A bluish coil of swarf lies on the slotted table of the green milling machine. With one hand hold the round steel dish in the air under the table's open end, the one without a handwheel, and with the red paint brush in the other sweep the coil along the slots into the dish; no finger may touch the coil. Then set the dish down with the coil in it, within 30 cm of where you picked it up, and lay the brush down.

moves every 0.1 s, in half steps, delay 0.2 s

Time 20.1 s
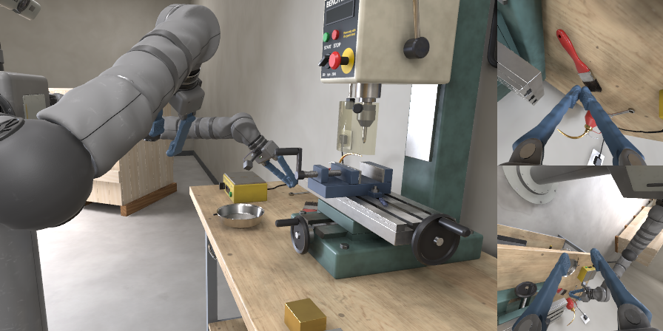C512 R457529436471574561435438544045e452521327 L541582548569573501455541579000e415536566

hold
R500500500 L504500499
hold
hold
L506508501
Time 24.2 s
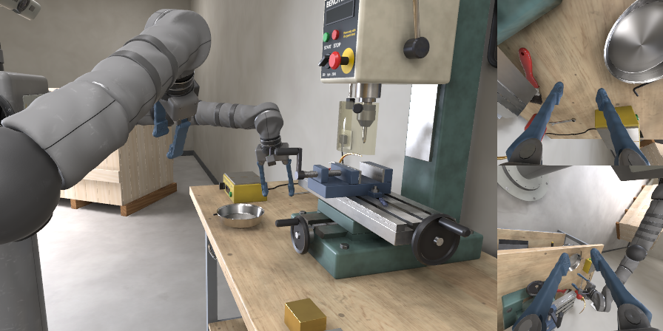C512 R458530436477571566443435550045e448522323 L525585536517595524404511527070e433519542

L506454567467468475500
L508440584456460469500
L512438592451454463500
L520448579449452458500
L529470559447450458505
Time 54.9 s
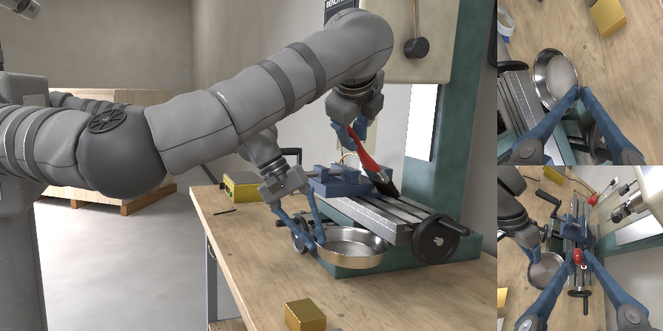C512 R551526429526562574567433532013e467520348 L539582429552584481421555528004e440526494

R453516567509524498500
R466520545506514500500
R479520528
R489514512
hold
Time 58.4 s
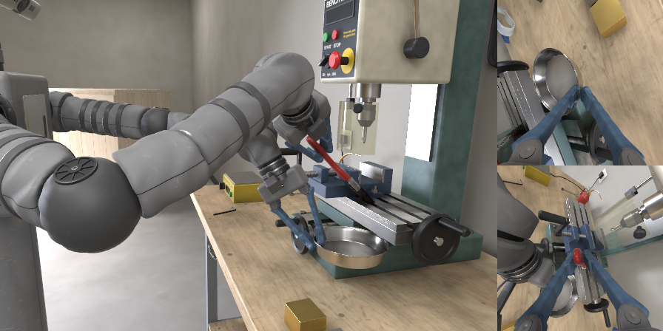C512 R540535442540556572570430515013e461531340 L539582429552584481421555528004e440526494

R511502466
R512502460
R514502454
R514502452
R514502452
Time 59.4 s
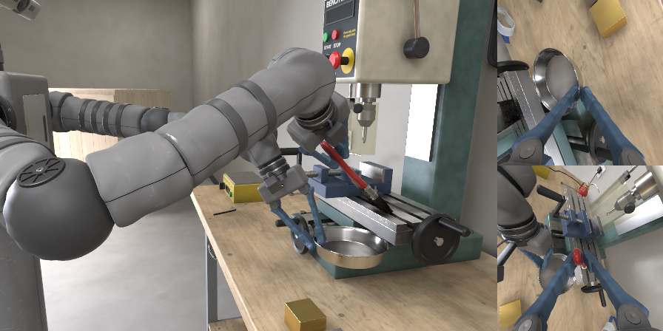C512 R545535425540556572570430515013e456530333 L539582429552584481421555528004e440526494

R507500481
hold
hold
hold
R500502500
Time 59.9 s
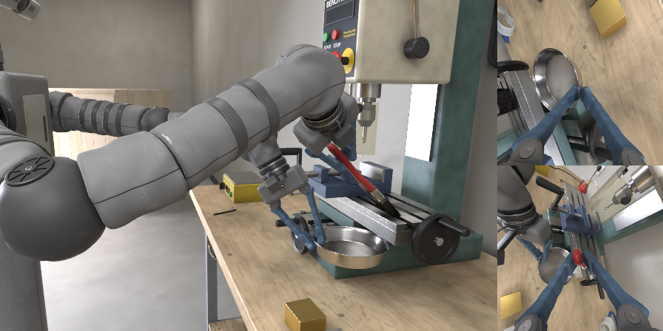C512 R546535420540557572570431515013e455530332 L539582429552584481421555528004e440526494

hold
R500496500
R500488500
R501474502499500504500
R506458508499500506500
R521450515497500514500
R541448525493500521500
R556448532488498530500
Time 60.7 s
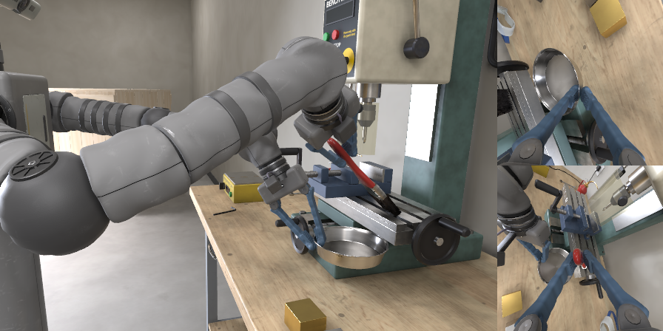C512 R547532420539557572571432516013e456528333 L539582429552584481421555528004e440526494

R567450537487498534500
R563452536487498534500
R552460530489500528500
R536470521491500518500
hold
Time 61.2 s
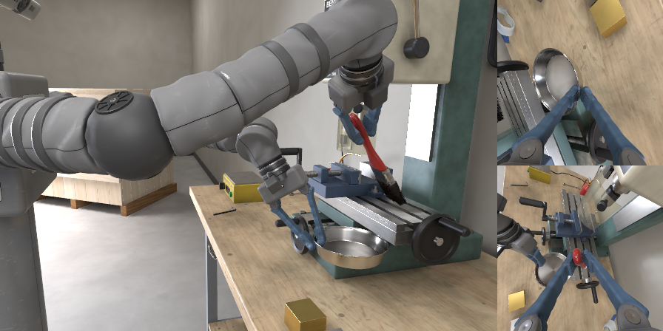C512 R557522426525568569583448521013e470513354 L539582429552584481421555528004e440526494

R509492504497502503500
hold
hold
hold
R493500511501500502500
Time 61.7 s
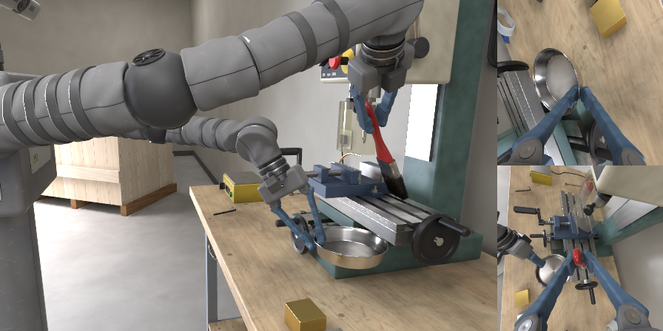C512 R562518429520573566587456522013e473502369 L539582429552584481421555528004e440526494

R487502526502498507500
R478506546504498516500
R474508564505498520500
R473510567503498521500
R476510562500498516500
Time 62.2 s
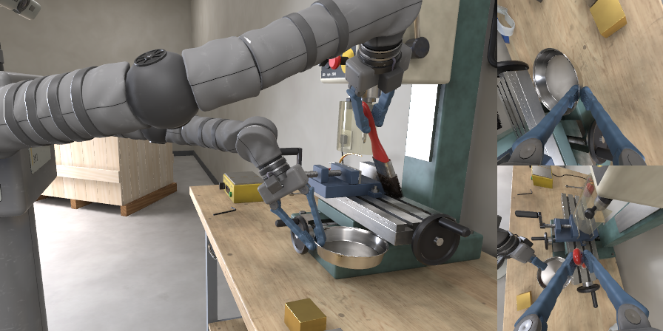C512 R560519432517573567588459522013e474502370 L539582429552584481421555528004e440526494

R484510548499498512500
R489510534499500506500
R495508519
hold
hold
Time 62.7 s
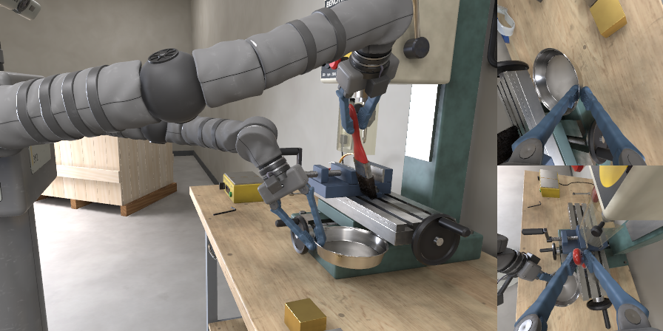C512 R556521443508573567592469523013e475501379 L539582429552584481421555528004e440526494

hold
R498504500
R498508501
R498514501
R500514502
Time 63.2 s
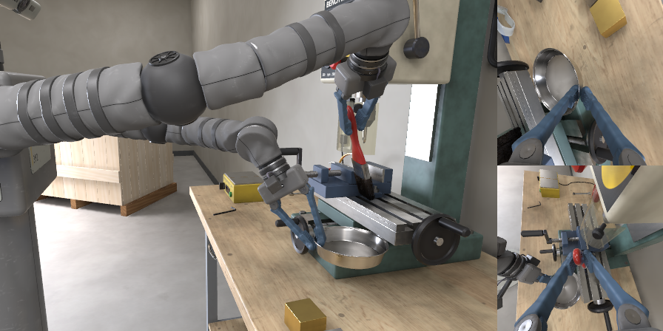C512 R556522445508574567592469523013e475502379 L539582429552584481421555528004e440526494

R500510502
hold
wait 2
R500504500
R500508500
hold
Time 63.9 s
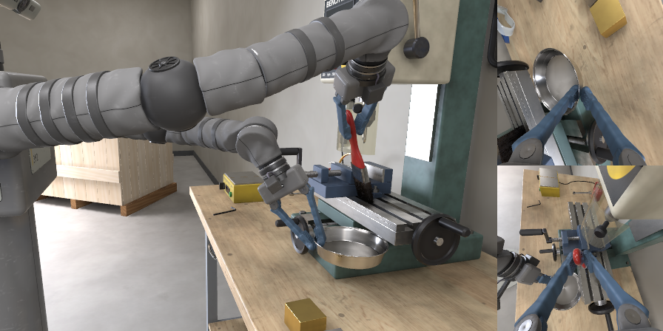C512 R556524445508574567592469523013e475504377 L539582429552584481421555528004e440526494

hold
hold
R500504500
R500506500
hold
hold
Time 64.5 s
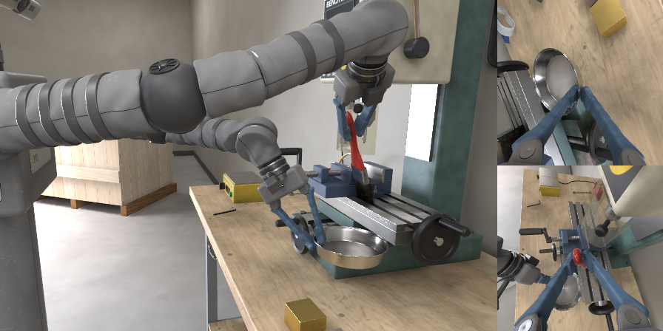C512 R555525445508573567592469523013e475504377 L539582429552584481421555528004e440526494

hold
hold
R503502497
R504502493
R506504483
R508504477
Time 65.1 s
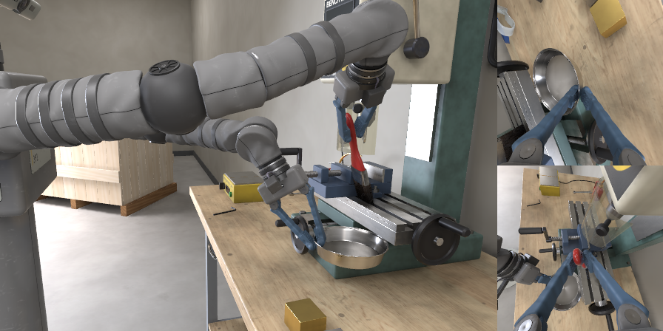C512 R556525445508574567592469523013e475505377 L539582429552584481421555528004e440526494

R507502471
R508500469
R508500469
R508500469498500500500
R508500469
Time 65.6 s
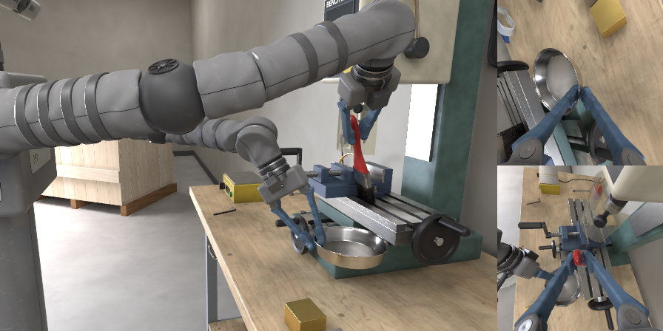C512 R557526441508573567592469523013e475504376 L539582429552584481421555528004e440526494

R507500471
R506498475
R505500481
hold
R501500494
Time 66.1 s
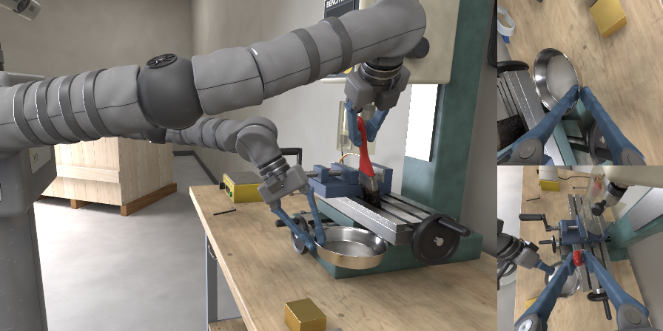C512 R558526434508574567592469523013e475503376 L539582429552584481421555528004e440526494

hold
hold
hold
R499500498 L494498499
R499500496 L484500496
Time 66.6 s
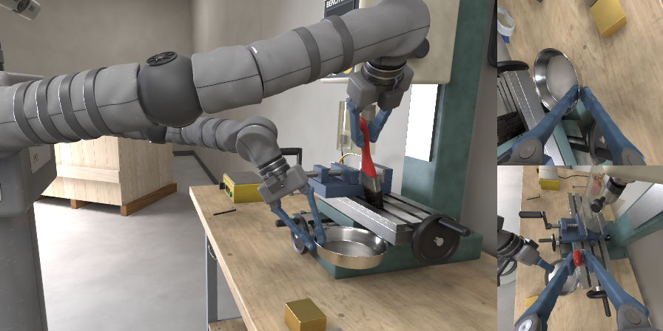C512 R559526433508574567592469523013e475502376 L539582429552584481421555528004e440526494

R500500492 L469504492
R503500488498500500500 L451508490500498500500
R504500484496500499500 L428514490500492500500
R504498483 L411518492500488500500
R502498482496500499500 L400520496498484500500
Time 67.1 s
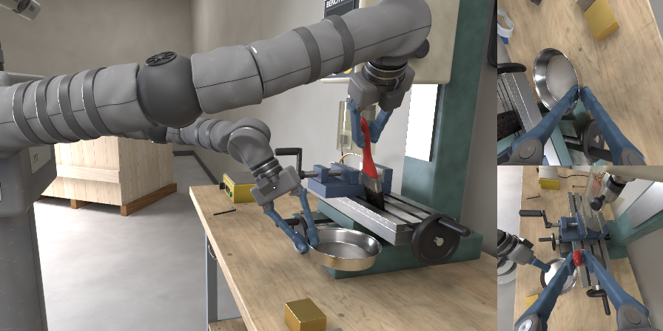C512 R559526432509574567592468523013e475502376 L534583428552583482421555528004e440527498

R503498480496500499500 L396526497498482500500e501492548
R503500480496500499500 L403534499498482500500e500486533
R505500481496500499500 L418540500500484500500e501480519
R505502481496500499500 L440550502500488502500e500492506
R504500483496500499500 L462554503500492502500
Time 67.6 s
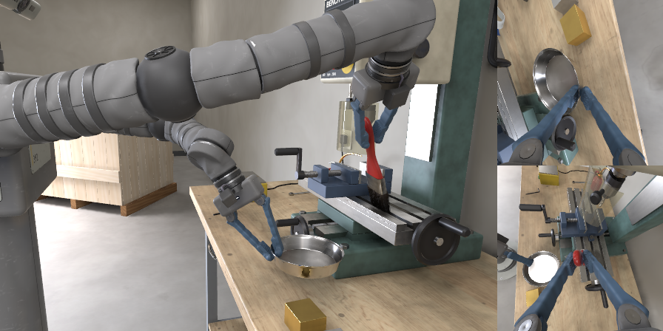C512 R560526428509576565592468524013e474500376 L514588427554583487419556518004e440526508

R504500483494500499500 L481554501
R504500484 L492546500
R501500488 L498532500
R500500492 L500522500500500498514
R500500494
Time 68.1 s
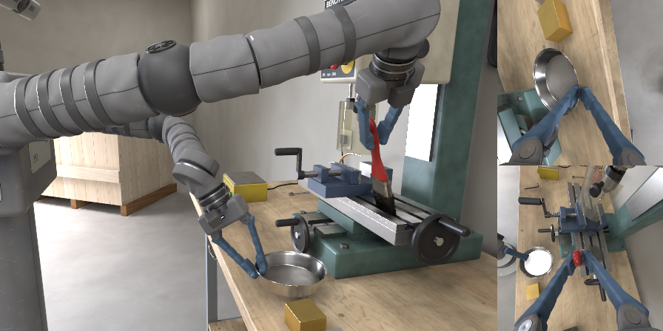C512 R561526424510577562591468525013e474498378 L508598427554584490417554515004e440528509

hold
L500500500500500500500
R500500500 L498498500
L494486500
L485466502
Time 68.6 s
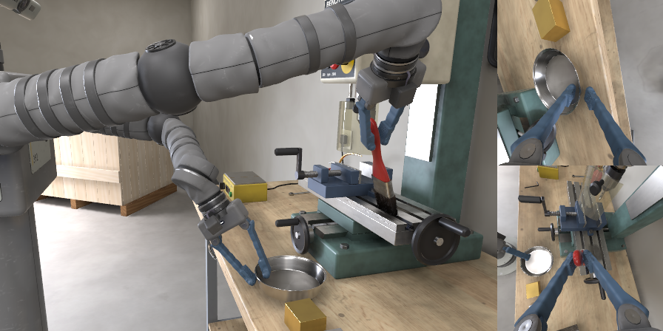C512 R561526424510578562591468525013e474498378 L508600427554584490418555515020e440529509

L474438506
L463416507
L463414507
L470430505
L481458503
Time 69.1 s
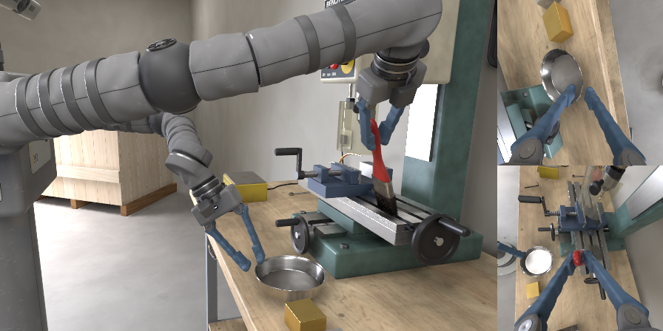C512 R561526424510578562591468525013e474498379 L504591428554583490418555515020e441524511

hold
hold
L500498500
hold
hold
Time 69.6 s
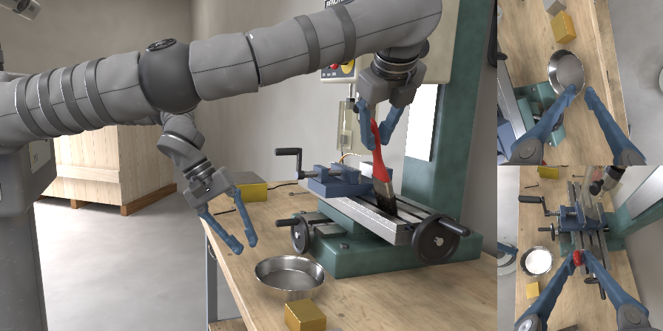C512 R561526424510578562591468525013e474498379 L501583429554584490418555515020e441517514

R499500496499500498500
R500500492
R499502487497500497500
R499502487497500497500
R500502490495500497500
R500500490
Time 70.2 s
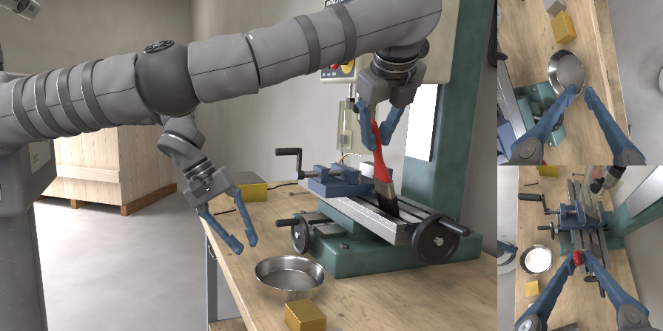C512 R561526422511578561591467526013e474498377 L501583429554584490418555515020e441517514

R499498496
R496494499
R493486502
R489478503
R483464502
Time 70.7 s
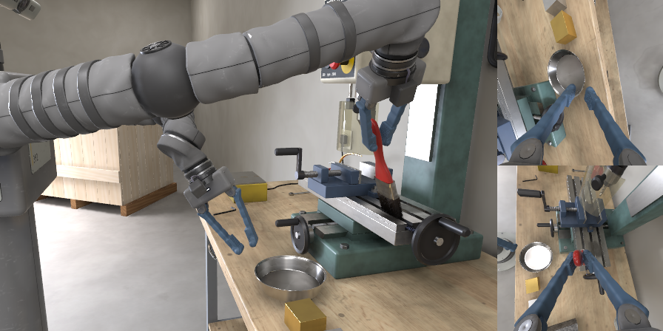C512 R561526421512579560590466526013e474499374 L501583429554584490418555515020e441517514

R478456499
R478454497
R480460497
R486474499
hold
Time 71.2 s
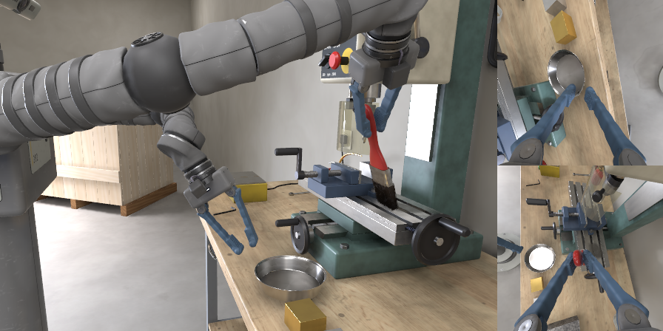C512 R558519421512579560591466526013e473497370 L501583428554584490418555515020e441517514

hold
hold
hold
R497498495501498496500 L497494503497496503500
R492498490500494490500 L495486505494490509500
R483498479500488482500 L493470513485480519500
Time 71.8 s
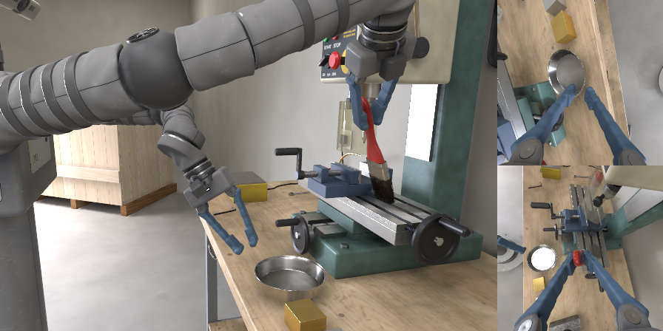C512 R556517421512579560591467526013e472496369 L501583429554584490418555515020e441517514

R473498469499482471500 L489456518478470530503
R463498460499478463500 L486444523472460538500
R454496453500472457500e458558387 L484436525467454543506e496498526
R450496451499470454500 L482432524464452547500
R451496449499468454500 L483430527464450547503
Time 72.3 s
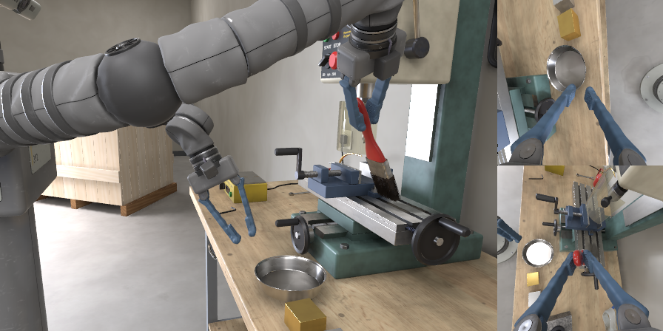C512 R553516417518578560583455534013e469501355 L499578431544589488410544497020e440515517

R450496451498468452500 L481430526463450549500
R449496448499468452500 L481428526465452549503
R449496448499468452500 L481428526463452549500
R449496448499468454500 L481426526464452547503
R448498452497470454500 L484426525464450547500
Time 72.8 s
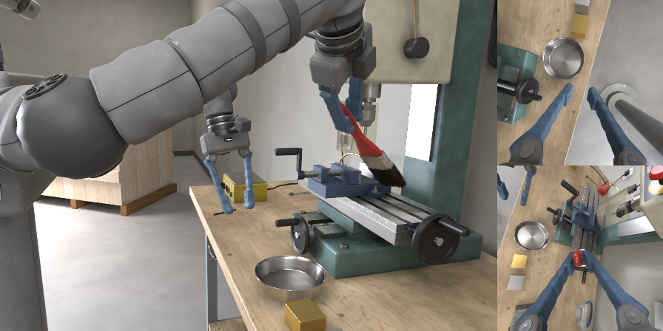C512 R543516407530570564555432549013e458512335 L496564436520595475409508459032e439515522

R447500458498470452500 L484426523466450547503
R444506470498470452500 L491428520465450549500
R439512481499468452500 L497432514463452549504
R435518498499468452500 L509438504463452549500
R430524507499468452500 L519442497464452547507
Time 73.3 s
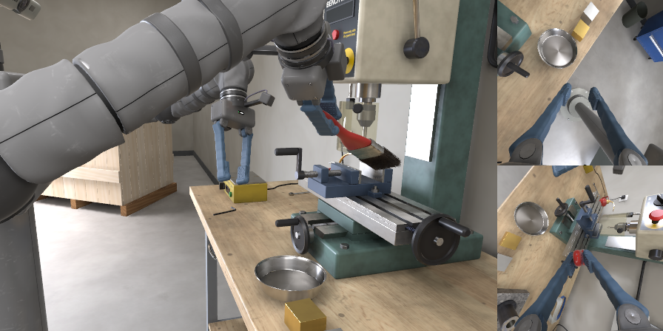C512 R533515398537560570519421558013e444517319 L492549441501589455432468434038e438516529

R428528517499468452500 L530444489464450547500e503532486
R425532519498470452500 L535448484464450547507
R425532520498470452500 L539448483464450547500
R425532520498470452500 L542450482464450547508
R425532520499468454500 L542448482464450547500
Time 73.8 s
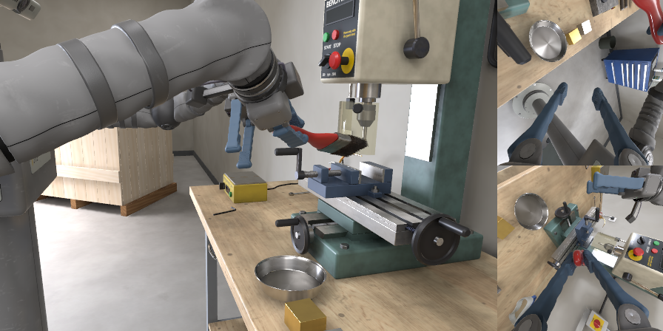C512 R519520399539548578479422558013e426517307 L496537441493574433472434430056e438521529

R427532521499468454500 L544450482464452547507
R429530519498470456500 L541452483466454545500
R436526517500474459500 L537456484467458541507
R450520512500480467500 L530464489475466533500
R463514509500484475500 L522474493482476522500
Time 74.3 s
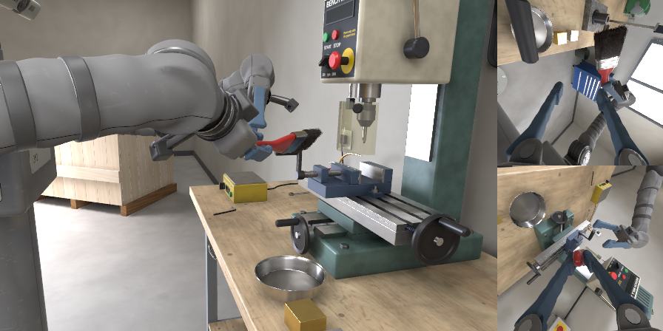C512 R504527403536537586444435551013e411511302 L504527437498553415518417447071e438528526

R478510505 L513486497489486512500
L507494498495492505500
hold
hold
hold
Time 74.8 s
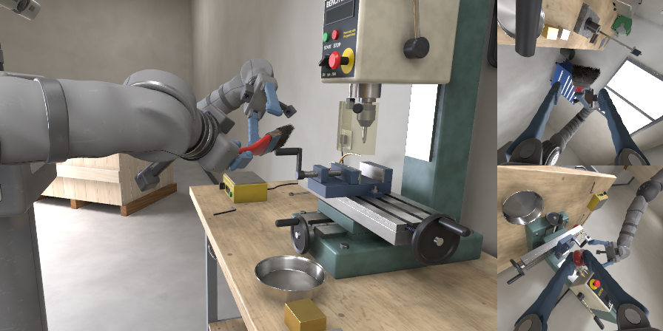C512 R497530405532532589429446545013e406509300 L509522435505542410539416463078e437532525

hold
L501506488
L500514473
L502526449
L502532433
L502532433
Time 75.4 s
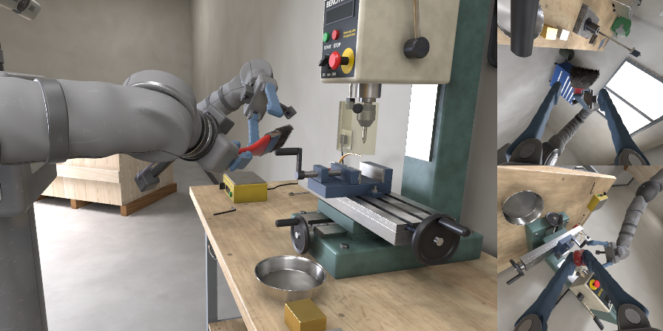C512 R497530405532532589429446545013e406509300 L509523433505542410540416463078e438533524

L503526445
L502516466e501512471
L501510480
hold
hold
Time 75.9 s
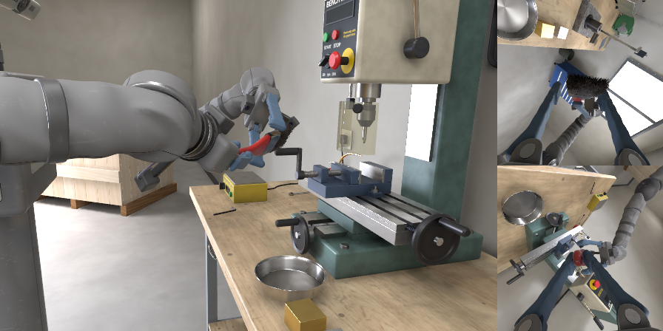C512 R497530405532532589429446545013e406509300 L509528422505542409540416463078e438535516

L500500500
L500498500500500500460
L500498500500500500460
L500500500500500500460
L500500500
L500500500500500500460
L500500500500500500468
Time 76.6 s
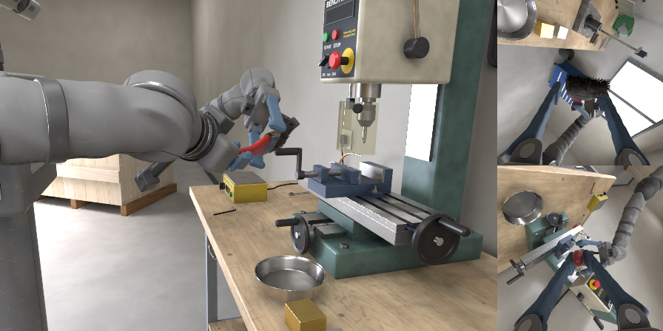C512 R497530405532532589429446545013e406509300 L509528422505542410540416463069e438536515

hold
hold
hold
hold
R500500500500500500531
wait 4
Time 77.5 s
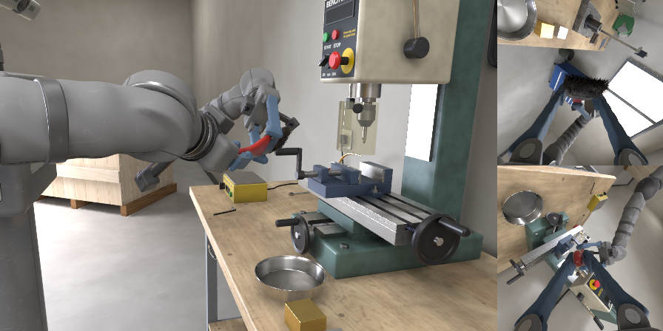C512 R497530405532532589429446545020e406509300 L509528422505542410540416463049e438536515

hold
R497498495
R494492484
R487486462
R478478439
R474474430
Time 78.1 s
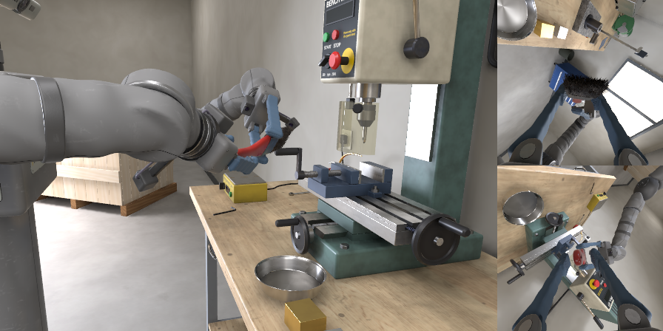C512 R496529404532532589429445545044e406508300 L509528422505542410540416463049e438536515

R477476435
R483484452497498497500 L500500500500502498500
R491494471491494494500e486500499 L502502500504504493500
R497500481481488487500 L503502503511508482500
R500504482470482478500 L505502503518512467500
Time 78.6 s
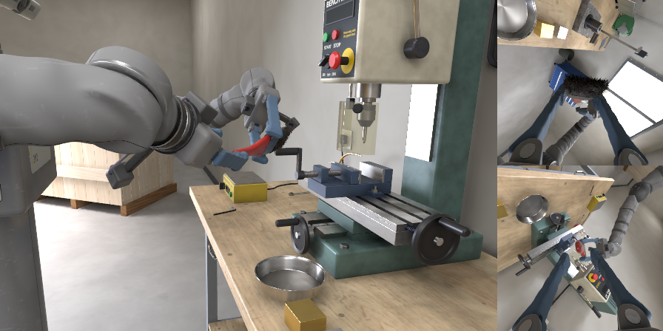C512 R492525392532532589429446545044e395504299 L509528422505542410539416463049e438536515

R503510480458474469500 L507504506525516457500
R504514476450468463500 L509504506530520448500
R507524481444466459500 L511506507532522444500
R510540492443466457500 L511504507535524441500
R514566512443466457500 L511504507535524441500
